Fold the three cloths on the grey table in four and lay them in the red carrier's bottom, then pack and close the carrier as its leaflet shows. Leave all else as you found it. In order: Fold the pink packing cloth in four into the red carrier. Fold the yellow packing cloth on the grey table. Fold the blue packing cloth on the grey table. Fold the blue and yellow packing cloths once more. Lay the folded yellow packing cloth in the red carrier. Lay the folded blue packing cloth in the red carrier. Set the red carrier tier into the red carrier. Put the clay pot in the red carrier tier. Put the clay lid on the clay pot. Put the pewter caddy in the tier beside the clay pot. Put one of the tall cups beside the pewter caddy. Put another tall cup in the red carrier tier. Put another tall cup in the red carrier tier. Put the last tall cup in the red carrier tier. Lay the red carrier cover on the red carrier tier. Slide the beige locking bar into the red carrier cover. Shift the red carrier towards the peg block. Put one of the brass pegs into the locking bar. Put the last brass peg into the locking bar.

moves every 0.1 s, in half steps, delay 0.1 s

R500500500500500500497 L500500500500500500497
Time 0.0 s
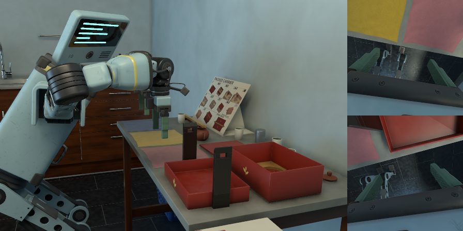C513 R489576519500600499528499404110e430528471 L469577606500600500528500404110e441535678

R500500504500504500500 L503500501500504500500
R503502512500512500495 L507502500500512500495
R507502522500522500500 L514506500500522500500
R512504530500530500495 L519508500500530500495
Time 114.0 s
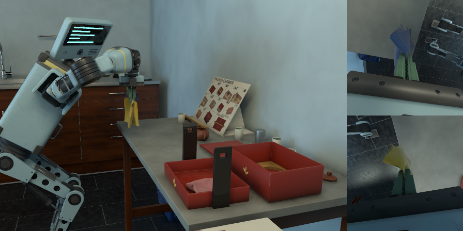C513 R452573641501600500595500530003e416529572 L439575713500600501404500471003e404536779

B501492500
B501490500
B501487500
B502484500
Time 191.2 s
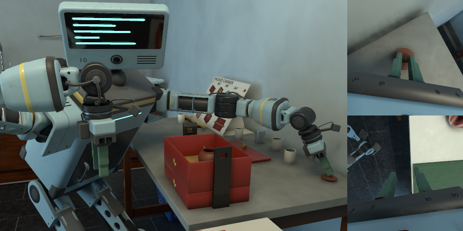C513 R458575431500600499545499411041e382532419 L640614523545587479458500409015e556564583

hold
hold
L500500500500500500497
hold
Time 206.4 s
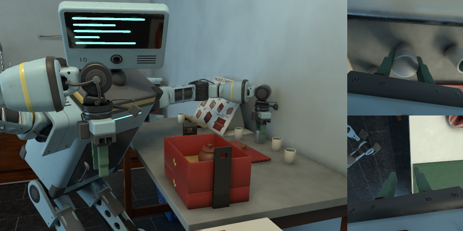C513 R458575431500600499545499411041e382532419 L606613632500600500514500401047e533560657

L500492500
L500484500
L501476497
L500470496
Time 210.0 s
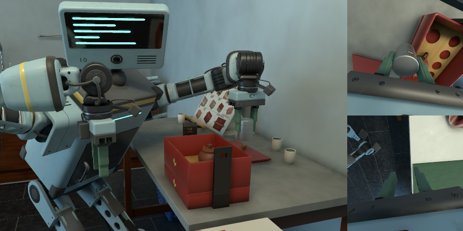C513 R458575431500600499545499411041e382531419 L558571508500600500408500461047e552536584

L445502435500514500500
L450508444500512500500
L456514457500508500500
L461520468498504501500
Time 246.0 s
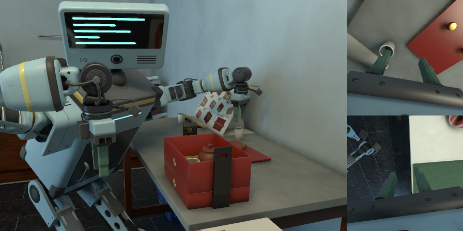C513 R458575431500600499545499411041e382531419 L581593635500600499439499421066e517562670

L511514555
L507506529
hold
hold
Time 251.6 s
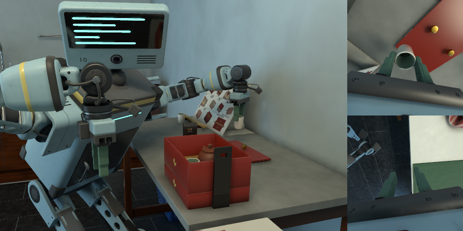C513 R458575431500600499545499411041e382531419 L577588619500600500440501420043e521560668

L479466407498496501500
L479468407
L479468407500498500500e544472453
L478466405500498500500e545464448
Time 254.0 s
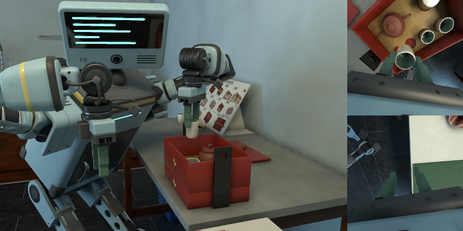C513 R458575431500600499545499411041e382531419 L514569514500600501449501414043e549527584

L485544484
L494550494
L499544498e506512501
L501532502e505510504
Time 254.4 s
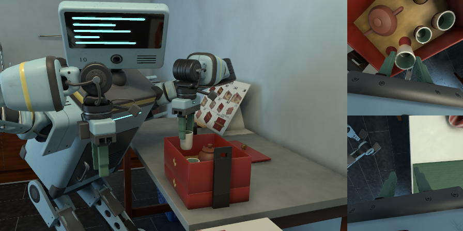C513 R458575431500600499545499411041e382531419 L511578511500600500449500414043e548530578

L501514502
L500504500
hold
hold
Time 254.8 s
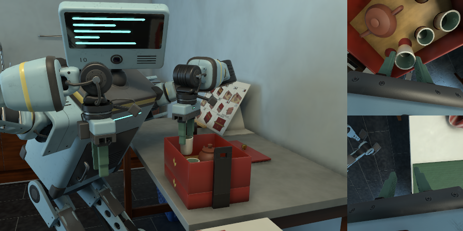C513 R458574431500600499545499411041e382532419 L511581511500600500449500414043e549531578

L500508500
L500516500
L500524500
L500530500
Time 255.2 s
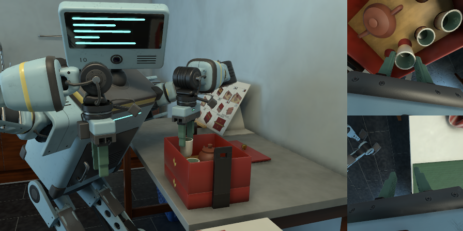C513 R458575431500600499545499411041e382532419 L511583511500600500449500414043e549532578

L500534500
L500534500
L500530500
L499526503
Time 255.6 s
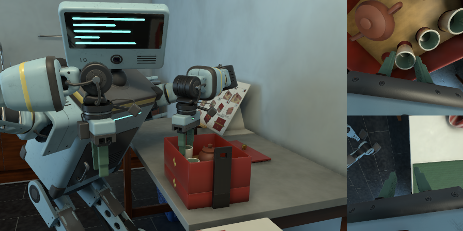C513 R458575431500600499545499411041e382532419 L511591511500600500449500414043e550536577

L500518500
L500512500
L500510500
L500510500
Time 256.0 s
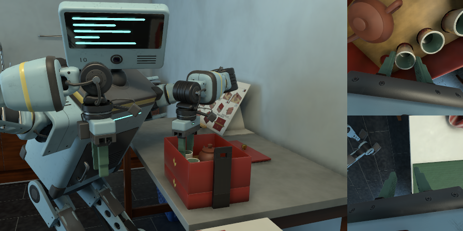C513 R458575431500600499545499411041e382532419 L511595511500600500449500414043e551538577

L500508500
L500506500
hold
hold
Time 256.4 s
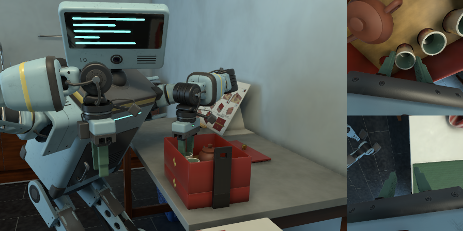C513 R458574431500600499545499411041e382531419 L511596511500600500449500414043e551539577

L500504500500498500508
hold
L500502500500500500500
hold
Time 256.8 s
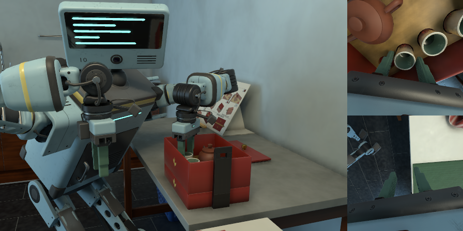C513 R458575431500600499545499411041e382532419 L511596511500600500450500414051e551539577

hold
hold
hold
hold
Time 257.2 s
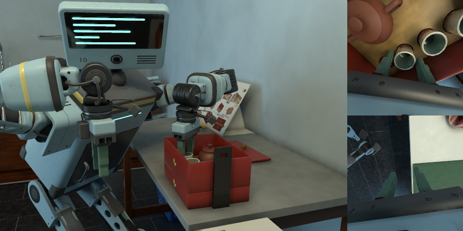C513 R458575431500600499545499411041e382532419 L511596511500600500449500414051e551539577

L500490500
L500478500e496480505
L500466500
L501458502
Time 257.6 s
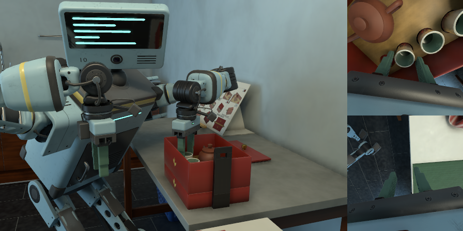C513 R458574431500600499545499411041e382531419 L511593511500600500449500414051e551537577

L502448503
L505440504
L511436510
L518436517500500500503
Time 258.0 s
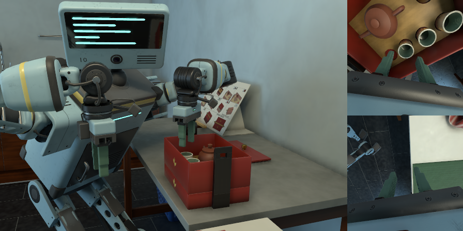C513 R458575431500600499545499411041e382531419 L512581512500600500449500414051e550532579

L535448530500498500500
L551466543
L569484556500496500500e512506575
L578496564500494500504e512514587
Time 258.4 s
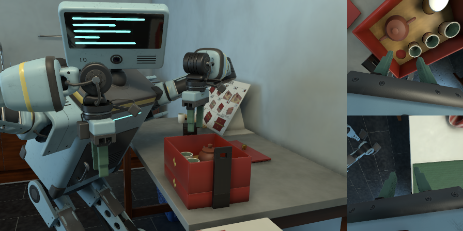C513 R458575431500600499545499411041e382532419 L521571519500600500450500413054e550530587

L582502569500494500500e510522586
L583504571502494499500e506526584
L584504570502494499500e501526580
L584502570500496500505e495522574
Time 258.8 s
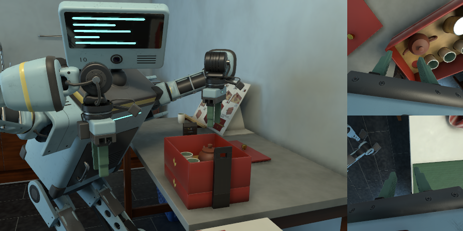C513 R458575431500600499545499411041e382531419 L539572534500600500454500411058e552534606

L584502570500496500500
L583502568500494500500
L578504571502494499500
L569504575502494499503
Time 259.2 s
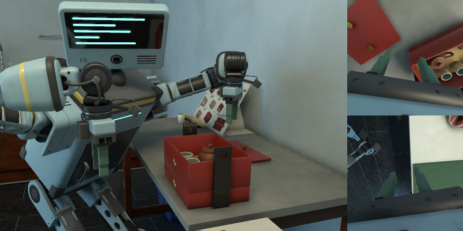C513 R458575431500600499545499411041e382532419 L557572549500600499458499409063e551539621

L553506580500492500500
L533510586500490500500e473516569
L514514593502488499500
L497516599502488499500
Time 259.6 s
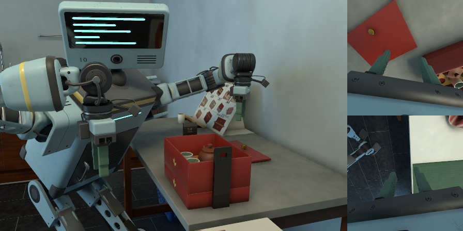C513 R458574431500600499545499411041e382531419 L567574567500600500464500407066e547544635

L487520603500486500500
L484520605500486500500
L482520606500486500500
L484518605500486500500
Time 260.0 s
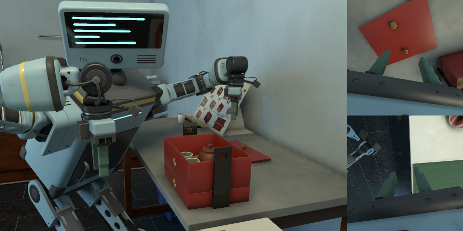C513 R458575431500600499545499411041e382531419 L565578589500600500473500404066e536551653

L484518605501486502500
L482520606501486502500
L481520604502486499500
L481520604502484499500
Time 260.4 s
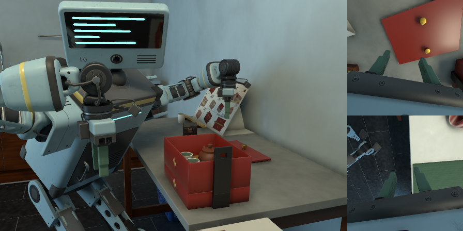C513 R458575431500600499545499411041e382531419 L561582613500600499484499401066e521560667

L478518604500486500500e418520542
Re500500500 L475516603500486500500e409502539
L468514603501486502500e401484534
L463512599501488502500e398470529
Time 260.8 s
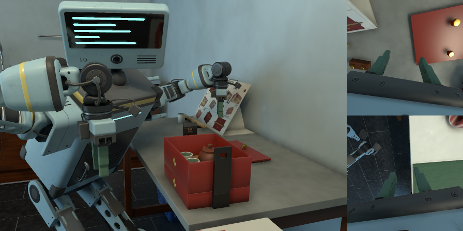C513 R458574431500600499545499411041e382531419 L556586635500600499495499400066e502564677

Re502506499 L460512598502488499500e393460522
L456510599502488499500e392450512
L455508597500488500500e400444502
L455508597500486500500
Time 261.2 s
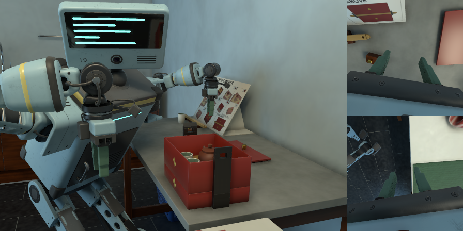C513 R458575431500600499545499411041e382532419 L547589657500600500504500400066e479556682

L455510597500486500500
L456510599500488500500
L455510597500488500500
L457510596502488499500e458508493
